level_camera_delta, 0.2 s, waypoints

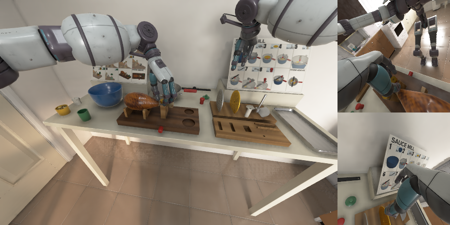R 369 150 623, 1 100 -1, 77 0 64, 59, tips 21 4 153, 21 112 155, 9 54 93. L -29 251 442, 0 100 0, -68 0 73, 31, tips 27 -34 153, 33 -87 154, 8 -83 153. Base. Head 0 36. Camera 392, 0 59 80, 100 0 0

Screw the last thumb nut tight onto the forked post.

R500500500500500500499t500500500i500500500m500500499 L500500500500500500504t495503501i500501500m501498501 B500500500 E500500
